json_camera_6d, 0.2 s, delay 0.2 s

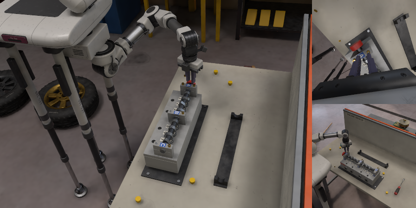R 165 -116 1520, 11 73 68, 76 38 -53, 19. Base. Camera 1997, -11 -73 -68
{"arm": {"position": [0.165, -0.116, 1.520], "rotation": [0.640, -0.574, 0.511, 0.761, 0.380, -0.526], "gripper": 0.019}, "base": [0.000, 0.000, 0.000]}

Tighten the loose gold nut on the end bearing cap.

{"arm": {"position": [0.183, -0.098, 1.529], "rotation": [0.485, -0.628, 0.609, 0.869, 0.267, -0.417], "gripper": 0.019}, "base": [0.000, 0.000, 0.000]}
